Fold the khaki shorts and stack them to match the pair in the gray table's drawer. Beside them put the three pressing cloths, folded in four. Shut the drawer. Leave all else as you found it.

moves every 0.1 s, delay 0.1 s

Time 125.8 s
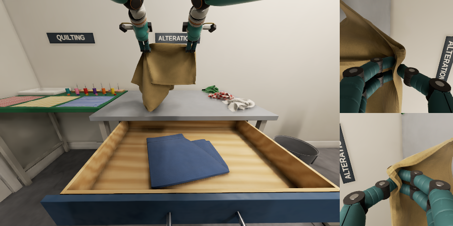C523 R524481411499545589500589455000t500495642i512510645m488509645e569464300 L473480411500545589500411545000t500507642i512491645m488492644e430452297 E500523

hold
hold
hold
hold
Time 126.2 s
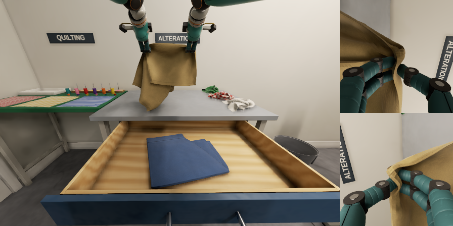C523 R524481411499545589500589455000t500495642i512510645m488509645e569464300 L473480411500545589500411545000t500507642i512491645m488492644e430452297 E500523

L500498500
hold
hold
hold
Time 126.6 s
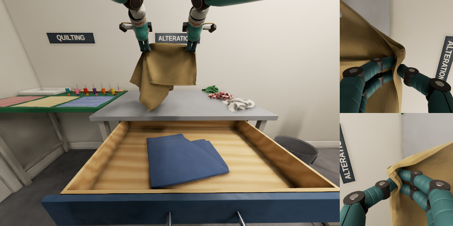C523 R524481411499545589500589455000t500495642i512510645m488509645e569464300 L473480411500545589500411545000t500507642i512491645m488492644e430452297 E500523

hold
hold
hold
hold
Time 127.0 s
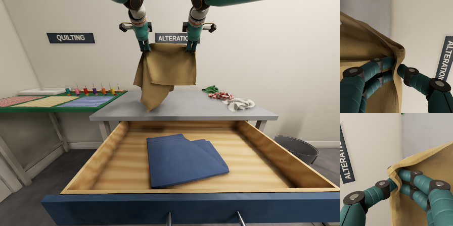C523 R524481411499545589500589455000t500495642i512510645m488509645e569464300 L473480411500545589500411545000t500507642i512491645m488492644e430452297 E500523

hold
hold
hold
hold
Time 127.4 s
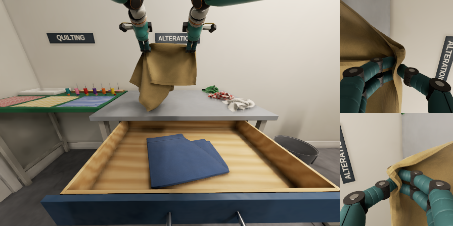C523 R524481411499545589500589455000t500495642i512510645m488509645e569464300 L473480411500545589500411545000t500507642i512491645m488492644e430452297 E500523

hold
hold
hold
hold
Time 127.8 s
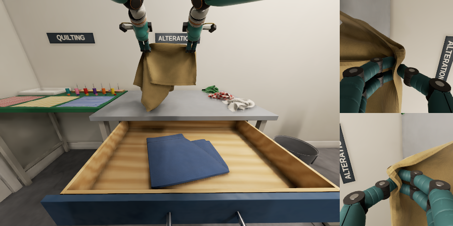C523 R524481411499545589500589455000t500495642i512510645m488509645e569464300 L473480411500545589500411545000t500507642i512491645m488492644e430452297 E500523

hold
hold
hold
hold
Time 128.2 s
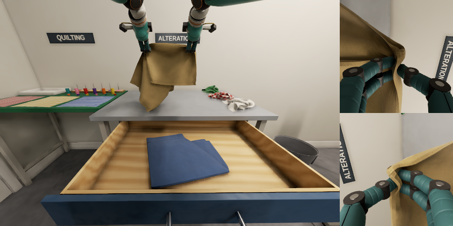C523 R524481411499545589500589455000t500495642i512510645m488509645e569464300 L473480411500545589500411545000t500507642i512491645m488492644e430452297 E500523

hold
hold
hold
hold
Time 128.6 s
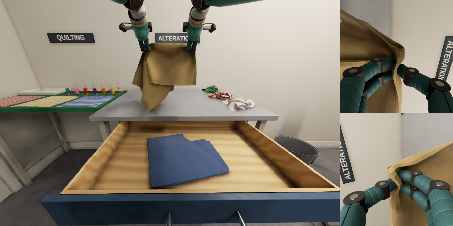C523 R524481411499545589500589455000t500495642i512510645m488509645e569464300 L473480411500545589500411545000t500507642i512491645m488492644e430452297 E500523

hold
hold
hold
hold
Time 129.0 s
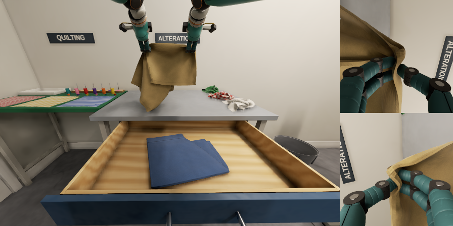C523 R524481411499545589500589455000t500495642i512510645m488509645e569464300 L473480411500545589500411545000t500507642i512491645m488492644e430452297 E500523

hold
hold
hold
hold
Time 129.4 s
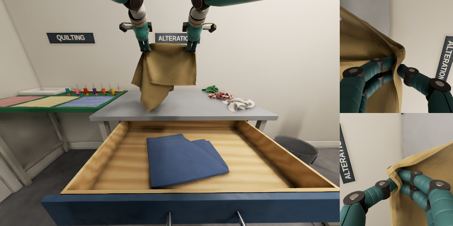C523 R524481411499545589500589455000t500495642i512510645m488509645e569464300 L473480411500545589500411545000t500507642i512491645m488492644e430452297 E500523

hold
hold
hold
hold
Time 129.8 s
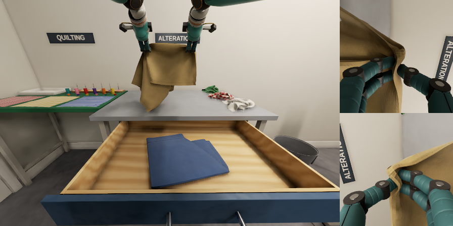C523 R524481411499545589500589455000t500495642i512510645m488509645e569464300 L473480411500545589500411545000t500507642i512491645m488492644e430452297 E500523

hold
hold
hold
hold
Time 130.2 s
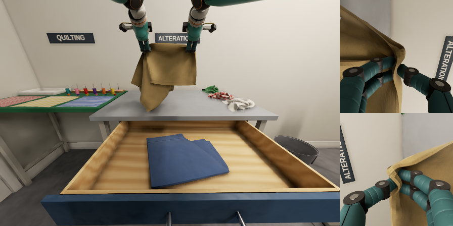C523 R524481411499545589500589455000t500495642i512510645m488509645e569464300 L473480411500545589500411545000t500507642i512491645m488492644e430452297 E500523

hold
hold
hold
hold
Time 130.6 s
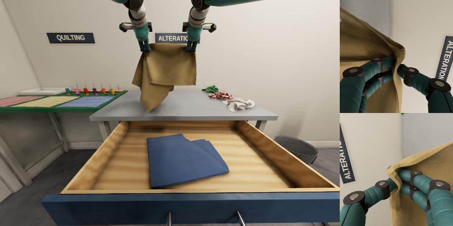C523 R524481411499545589500589455000t500495642i512510645m488509645e569464300 L473480411500545589500411545000t500507642i512491645m488492644e430452297 E500523

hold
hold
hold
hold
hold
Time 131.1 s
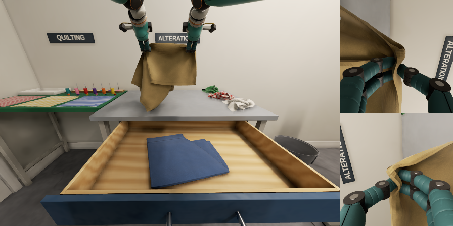C523 R524481411499545589500589455000t500495642i512510645m488509645e569464300 L473480411500545589500411545000t500507642i512491645m488492644e430452297 E500523

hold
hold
B501500500
B509500500
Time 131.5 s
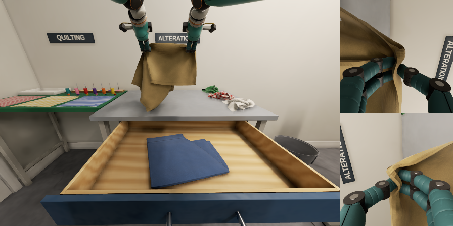C523 R524481411499545589500589455000t500495642i512510645m488509645e569464300 L473480411500545589500411545000t500507642i512491645m488492644e430452297 E500523

B524500500
B539500499
R500505506 L499505506 B549500499
B552500499
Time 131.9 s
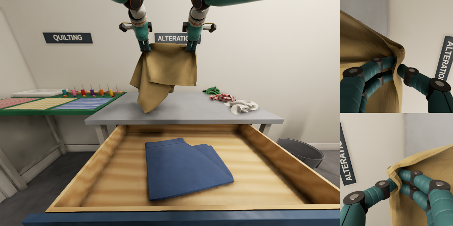C523 R524481411499545589500589455000t500495642i512510645m488509645e569465300 L473480411500546589500411546000t500507642i512491645m488492644e430452297 E500523

B548500500
B536500500
B521500500
hold
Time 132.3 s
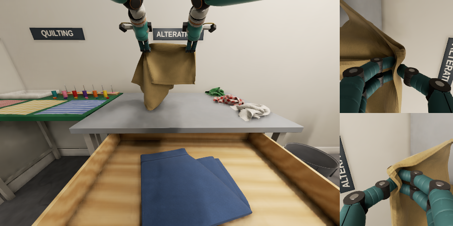C524 R524482411499546589500589454000t500495642i512510645m488509645e569464299 L473481411500546589500411546000t500507642i512491645m488492644e430451296 E500523

hold
hold
hold
hold
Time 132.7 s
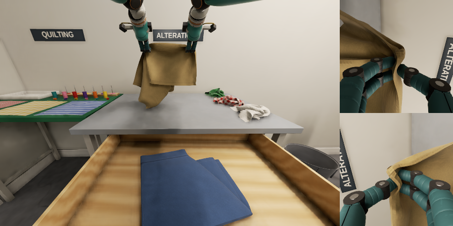C523 R524481411499545589500589455000t500495642i512510645m488509645e569464300 L473480411500545589500411545000t500507642i512491645m488492644e430452297 E500523

hold
hold
L500498499
hold
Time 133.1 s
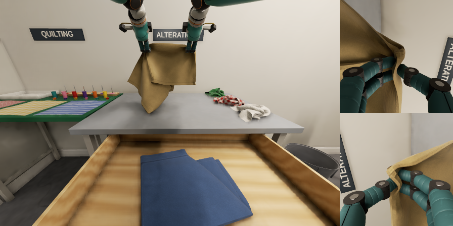C523 R524481411499545589500589455000t500495642i512510645m488509645e569464300 L473480411500545589500411545000t500507642i512491645m488492644e430452297 E500523

hold
hold
hold
hold
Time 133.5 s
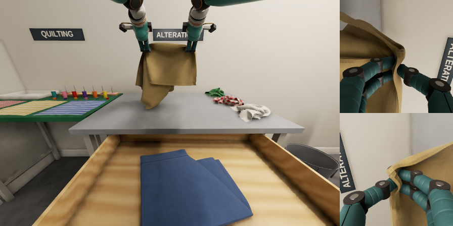C523 R524481411499545589500589455000t500495642i512510645m488509645e569464300 L473480411500545589500411545000t500507642i512491645m488492644e430452297 E500523

R500502499499500500500 L500502499499500500500
R500505498497500500500 L499506497497500500500
R499509497496500500500 L499509496496500500500
R499511496496500500500 L499511496496499500500
